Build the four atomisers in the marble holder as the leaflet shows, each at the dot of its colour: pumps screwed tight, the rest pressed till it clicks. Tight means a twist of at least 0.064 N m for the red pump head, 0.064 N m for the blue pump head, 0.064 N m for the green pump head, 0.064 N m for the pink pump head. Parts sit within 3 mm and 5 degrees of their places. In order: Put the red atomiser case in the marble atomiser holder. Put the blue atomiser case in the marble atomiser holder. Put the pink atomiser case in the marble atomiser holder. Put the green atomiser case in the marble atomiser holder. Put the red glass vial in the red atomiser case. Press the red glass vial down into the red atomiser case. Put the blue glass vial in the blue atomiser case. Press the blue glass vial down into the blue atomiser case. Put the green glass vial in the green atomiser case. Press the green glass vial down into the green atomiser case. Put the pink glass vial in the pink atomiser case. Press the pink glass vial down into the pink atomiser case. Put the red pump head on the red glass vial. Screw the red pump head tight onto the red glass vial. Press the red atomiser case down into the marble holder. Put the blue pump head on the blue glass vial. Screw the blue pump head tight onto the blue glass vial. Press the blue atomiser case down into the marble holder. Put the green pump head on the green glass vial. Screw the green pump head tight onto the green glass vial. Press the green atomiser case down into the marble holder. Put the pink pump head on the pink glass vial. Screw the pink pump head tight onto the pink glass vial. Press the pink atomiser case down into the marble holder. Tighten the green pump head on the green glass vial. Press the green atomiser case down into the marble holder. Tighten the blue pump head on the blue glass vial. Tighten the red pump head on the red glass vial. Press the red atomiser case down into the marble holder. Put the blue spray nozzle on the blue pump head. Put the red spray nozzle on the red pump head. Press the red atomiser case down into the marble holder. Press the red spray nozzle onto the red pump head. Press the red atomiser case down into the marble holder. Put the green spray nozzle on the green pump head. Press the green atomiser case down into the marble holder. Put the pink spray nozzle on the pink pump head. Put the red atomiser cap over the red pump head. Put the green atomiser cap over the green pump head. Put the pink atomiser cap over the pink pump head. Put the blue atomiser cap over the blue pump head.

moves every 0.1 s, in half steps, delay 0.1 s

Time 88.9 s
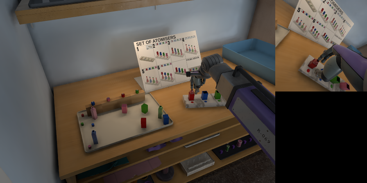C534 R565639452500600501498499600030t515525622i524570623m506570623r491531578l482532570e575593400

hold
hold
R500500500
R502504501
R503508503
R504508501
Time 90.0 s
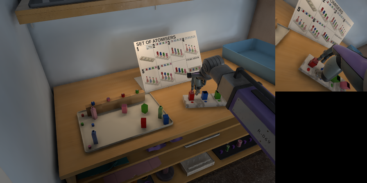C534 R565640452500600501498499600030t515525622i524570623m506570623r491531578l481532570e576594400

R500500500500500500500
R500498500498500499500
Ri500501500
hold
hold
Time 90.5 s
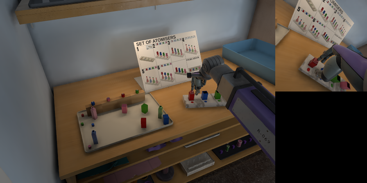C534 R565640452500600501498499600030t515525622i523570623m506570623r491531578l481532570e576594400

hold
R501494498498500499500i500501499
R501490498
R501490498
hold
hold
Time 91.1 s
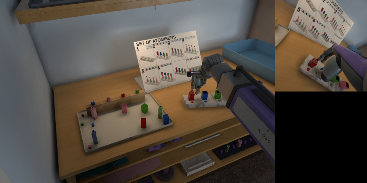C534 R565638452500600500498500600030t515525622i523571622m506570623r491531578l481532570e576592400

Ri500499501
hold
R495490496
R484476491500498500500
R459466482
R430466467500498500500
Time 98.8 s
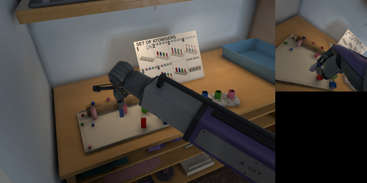C534 R478622410499600500488500599013t515533622i523561622m506561623r492528564l483531556e505578369

R614486550
R612488552500504500500
R612492552
R614494552501504498500
R614496550
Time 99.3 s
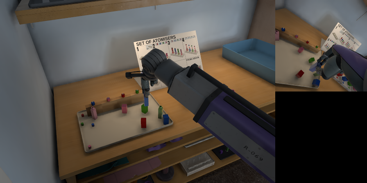C534 R505619423499600500491500600013t515533622i523561622m506561623r492528564l483531556e528576378

R614496550502504499500
R614498550
R613498550500504500500
R616500551
R613500550501504498500
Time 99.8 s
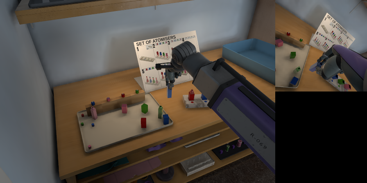C534 R530618434500600500493500600013t515533622i523561622m506561623r492528564l483531556e550576387

R613502550
R613506550501504498500
R613510550
R611516549502504501500
R609524549
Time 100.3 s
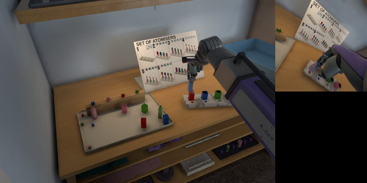C534 R557619447500600499495501600013t515533622i523561622m506561623r492528564l483531556e571577398

R600534544501504498500
R574538532
R544536519
R521524508
hold
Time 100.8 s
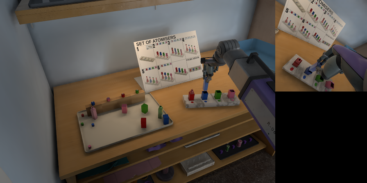C534 R580628458500600499497501600013t515533622i523560622m506561623r492528564l483531556e588583406

R500500500502502501500
hold
hold
R501498498
hold
hold
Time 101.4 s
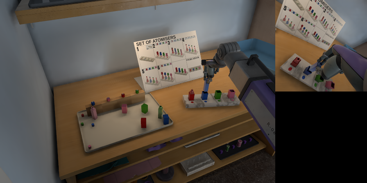C534 R581629458500600500498500600013t515533622i523560622m506561623r492528564l483531556e588584406

R499500498
hold
hold
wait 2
R502500499502504501500
R503502497504508501500
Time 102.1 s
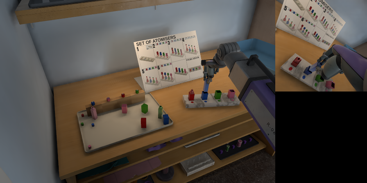C534 R580629458500600500498500600013t515533622i523560622m506561623r492528564l483531556e588585406

R501506496
R501510498502504501500
R500512500
R500512500
R501510498
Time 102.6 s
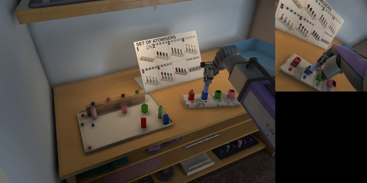C534 R581631458499600502503498600013t515533622i523560622m506561623r492528564l483531556e587587405

R501510498
R501510498
R500512500
R500512500
R500512500
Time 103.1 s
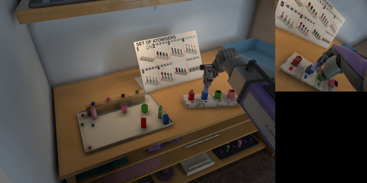C534 R580634458499600502503498600013t515533622i523560622m506561623r492528564l483531556e587589404

R501510498
R501510498
R501510498
R500512500
R502512501
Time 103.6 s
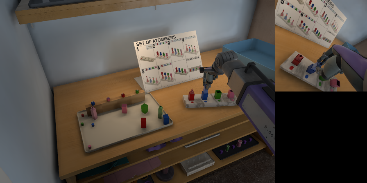C534 R580637458500600502503498600013t515533622i523560622m506561623r492528564l483531556e587592404

R502512501
R501512498
R501512498
R501510498
R500510500
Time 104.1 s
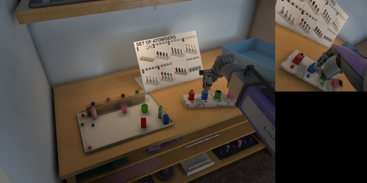C534 R581641458500600502503498600013t515533622i523560622m506561623r492528564l483531556e587594404

R500510500
R500512500
R501512498
R501508498
R501504498
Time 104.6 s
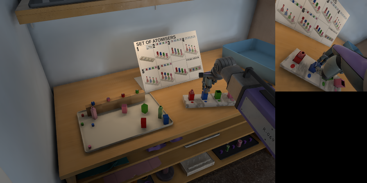C534 R581643458500600502503498600013t515533622i523560622m506561623r492528564l483531556e587597404

R500502500
R500502500
hold
hold
R501500498t500511497i499495499m500492497
Rt500504499i500498500m500497499
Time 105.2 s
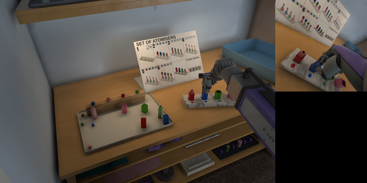C534 R580644458500600502503498600013t515533622i523560622m506561623r492528564l483531556e587598404

Rt500500499i500501500m500501500r500500501
Rt500500499r500500501
Rt500499500i500501500m500501500r500500499
Ri500501500m500501500r500500499
Rt500497500i500504500m500503500
Rt500494500i500508500m500509500r500500503l500499504
Rm500509500l500500504
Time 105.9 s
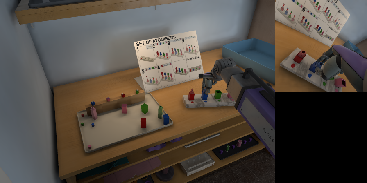C534 R580645458500600502503498600018t514530622i523563623m506563623r492528565l483531557e587598404

Rt501497500m500505500r499502509l500500509
Rl500500505
Rr499501505l500500506
R502496501r500501503l500500504
R502486501r500501503l500500504
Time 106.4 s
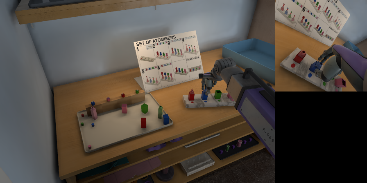C534 R580645458500600502503498600030t515525622i523570623m506571623r491530574l482531565e587598404

R501474498498500499500m501499500r500501503l500501502
R503468488l500501502
R507472477496500499500l500501502
R509482469l500501503
R508492471l500501502
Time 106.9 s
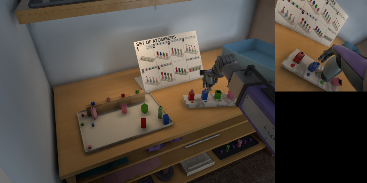C534 R581640456500600501503499600030t515525622i523570623m507570623r491531578l482531569e588593403

R506500481
hold
hold
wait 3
R501502498
R501504498
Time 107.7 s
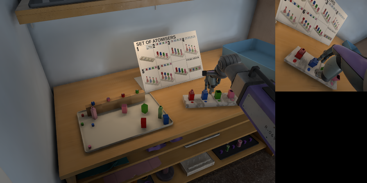C534 R582639452500600500503500600030t515525622i523570623m507570623r491531578l482532570e589593400

R500506500
R500504500
R500506500
R501508498
R500510500
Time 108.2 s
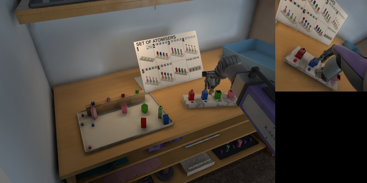C534 R582640452500600501503499600030t515525622i523570623m507570623r491531578l482532570e589593399

R500512500
R500514500
R501516498i501501501
R500498500498500499500
hold
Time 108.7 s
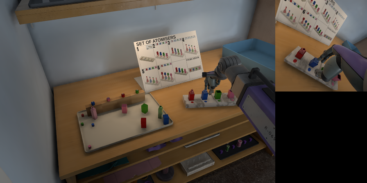C534 R582640452500600502503498600030t515525622i523569623m507570623r491531578l482532570e589594399

R499500502
hold
Ri499500499
hold
R502498501498500499500
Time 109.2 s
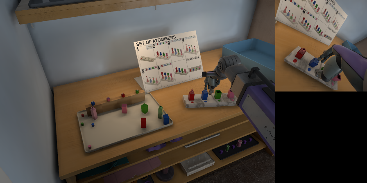C534 R582640452500600501503499600030t515525622i524571623m507570623r491531578l482532570e589594399

R502492499
R502488499i500499500
hold
hold
hold
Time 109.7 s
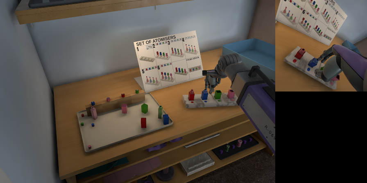C534 R582638452500600500503500600030t515525622i523570623m507570623r491531578l482532570e589592400

hold
R490486497500502500500
R476472491500506500500
R447464482500510500500
R422468473500512500500
R405478468500514500500
R398486466500516500500
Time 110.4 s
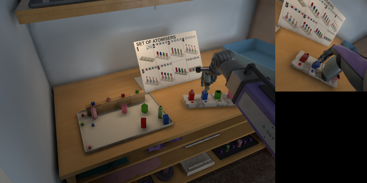C534 R574633449500600500508500600030t515525622i523570623m507570623r491531578l482532570e580588397

R396492465500516500500
R395496467500516500500
R398500466500516500500
R396504465498516501500
R396510465498514501500
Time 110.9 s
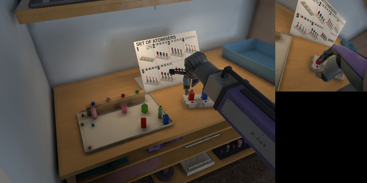C534 R551631442501600501521499598030t515525622i523570623m507570623r491531578l482532570e557587390

R398514466499514502500
R403520467500514500500
R413526470500514500500
R437532479499512502500
R462530487499508502500
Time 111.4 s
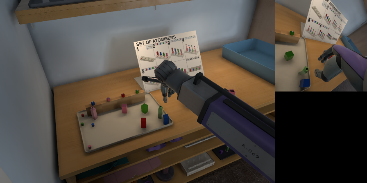C534 R524635432501600500534499594030t515525622i523570623m507570623r491531578l482532570e533590385

R483520493
hold
hold
hold
hold
hold
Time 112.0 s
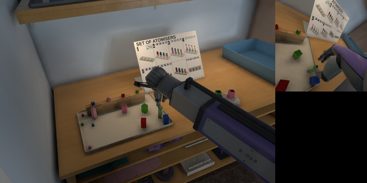C534 R519640430500600500538500593030t515525622i523570623m507570623r491531578l482532570e528593384

R504498501
hold
hold
R502498501
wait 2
R502512499
R502524499
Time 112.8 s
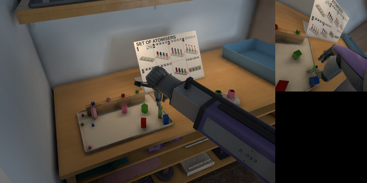C534 R519640431500600500537500593030t515525622i523570623m507570623r491531578l482532570e528593385

R502532499
R502528499
R502522499
R502516501
R502510501
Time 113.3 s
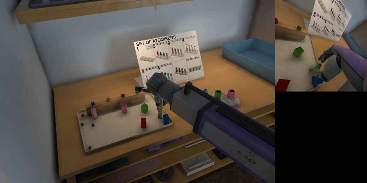C534 R520646431500600500537500593030t515525622i523570623m507570623r491531578l482532570e529598384

hold
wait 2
Rt500503500i500498500m500496500
Rt500504500i500497500m500494500
Rt500504500i500497500
Rt500504500i500497500m500494500
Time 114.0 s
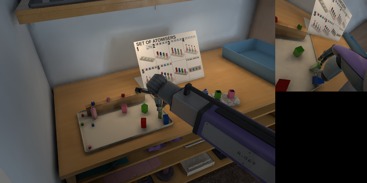C534 R520647431500600500537500593027t515526622i523569623m507568623r491531578l482532570e529599384

Rt500504500i500497500m500494500
Rt500504500i500497500m500494500
Rt500499500i500496500m500499500
hold
Ri500496500
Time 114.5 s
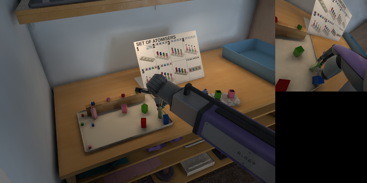C534 R520647431500600500537500593017t516531622i523564623m507560624r491531578l482532570e529599384

Ri500496499
Ri500495499
Rt500502500i500501500m500498499
Rt500509498i500499500m499495498r500500498l501500499
Rt501515495i499496499m499492497r500499496l501499497
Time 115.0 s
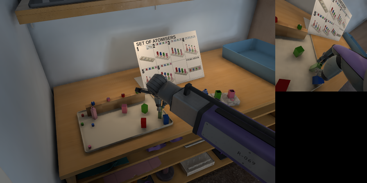C534 R520647431500600500537500593017t515528622i524559622m507560623r491531578l482532570e529599384

Rt502517494i498492498m499491496l502499496
Ri498491497r500499496l502499496
Rt501515495r500499496l502500496
Rr500499496l501499496
Rr500499496l501499496
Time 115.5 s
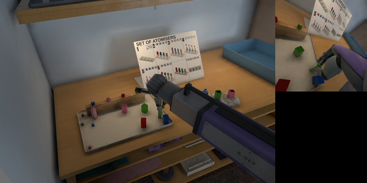C534 R520647431500600500537500593013t516531622i523560622m506559623r492530574l483531565e529599384

Ri499492498r500499496l501499496
Rr500499496
R502494501r500499496
R502476501r500499496l500501499
R502450499
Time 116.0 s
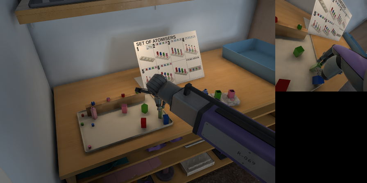C534 R520647431500600500537500593013t515531622i523560622m506559623r492528569l484530559e529599384

R506418500499498502500
R517398505499496502500r500500497l500501499
R545402515500492500500
R574416526500488500500
R599438533500484500500
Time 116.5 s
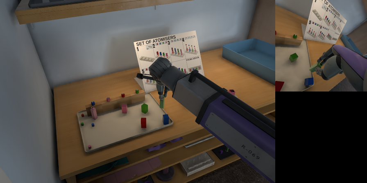C534 R523629432500600500535500594013t515531622i523560622m506559623r492528566l483531557e532584385

R610454537500484500500r500501498
R616468538500484500500
R618478539500486500500
R619486541502486499500
R618492539502486499500
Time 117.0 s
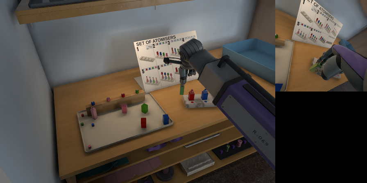C534 R545619440499600499524501597013t515531622i523560622m506559623r492529565l483531557e557576392

R618500539500484500500
R618506539500484500500
R619514541500484500500
R615520540502486499500
R612528537502486499500
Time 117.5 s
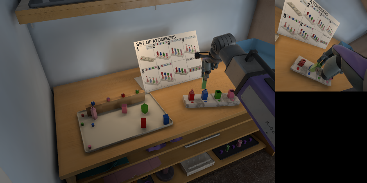C534 R574619450499600499511501599013t515531622i523560622m506559623r492529565l483531557e583576400

R599536533501486498500
R574540524500490500500
R545538515500494500500t500516495m500492497r499500498
R520526504
R506510500502498499500
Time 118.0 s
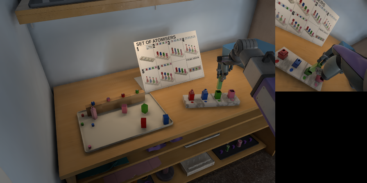C534 R597628459499600499499501600013t515531622i523560622m506559623r492529565l483531557e602583407

R501500498
hold
R500498500
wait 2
R498498499
hold
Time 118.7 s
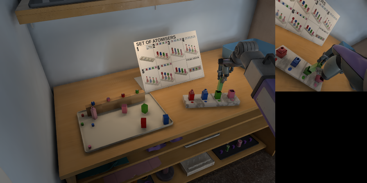C534 R598629459500600500498500600013t514531622i523560622m507560623r492529564l483531556e603584407

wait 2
R501500498
R499500496501500498500t502515494m499490496
R497502495501502496500
R497506497
R499510498
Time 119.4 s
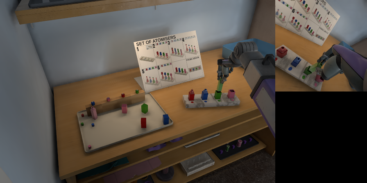C534 R598629459501600500499500600013t515531622i523560622m507559623r492529564l483531556e602585406

R501512498
R501512498
R500512500
R500512500
R501498498
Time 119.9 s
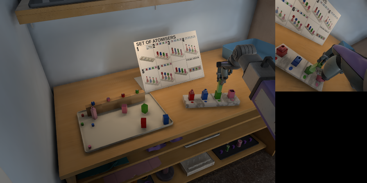C534 R598632459501600501499499600013t515531621i523560622m507559623r492529564l483531556e601587406

R501496498
hold
hold
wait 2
R500492500t503515495
R500488500
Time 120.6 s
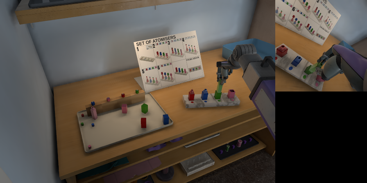C534 R598632458501600500499500600013t515531621i523560622m507559623r492529564l483531556e601587406

R501488498
R501494498
hold
hold
R500500500501498498500
R500500500502494499500
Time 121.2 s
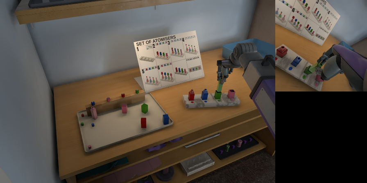C534 R598630458501600500499500600013t516531621i523560622m507559623r492529564l483531556e601585406

R500500500504490499500
R502500501504490499500
R502504499504492499500
R502508499
R501510498
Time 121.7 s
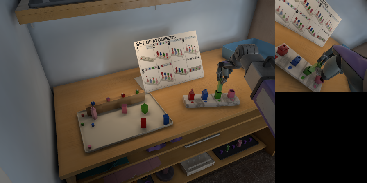C534 R598631459503600503493497600013t516531621i523560622m507559623r492529564l483531556e602586405

R498510499t500516495
R498512499
R500512500
R501512498
R501510498
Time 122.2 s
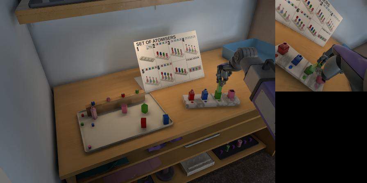C534 R598634459502600504492496600013t515531622i523560622m507559623r492529564l483531556e602589405

R500512500
R500512500
R500512500
R501510498
R501510498
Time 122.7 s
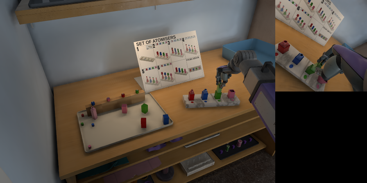C534 R598637459502600504492496600013t515531622i523559622m507559623r492529564l483531556e603592405

R501512498
R500512500
R500512500
R500510500
R501512498
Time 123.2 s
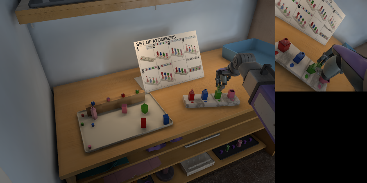C534 R598640459502600504492496600013t515531622i523559622m507559623r492529564l483531556e603594404

R501512498
R500512500
R500510500
R500510500
R501508498
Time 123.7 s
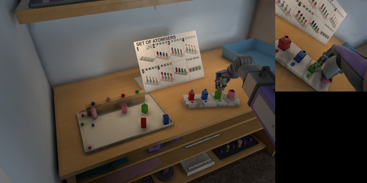C534 R598643459502600504492496600013t515531622i523559622m507559623r492529564l483531556e603597404

R501506498
R500504500
R500502500
hold
R501500498
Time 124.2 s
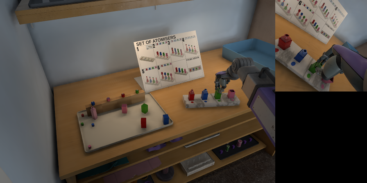C534 R598645459502600504492496600013t515531622i523559622m507559623r492529564l483531556e603598404

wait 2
Rt501509497i500496499m499495497r500500499
Rt500501500i500499500m500499500r500500499l501500500
Rt500499500i500501500m500501500r499500500l499500500
Rr499500500l499500500
Rt500499500i500501500m500501500r500500499l500500501
Ri500501500m500501500r501500500l501500500
Rt500496500i500505500m500505500
Rt500493500i500508500m500511499r500500503l501500505
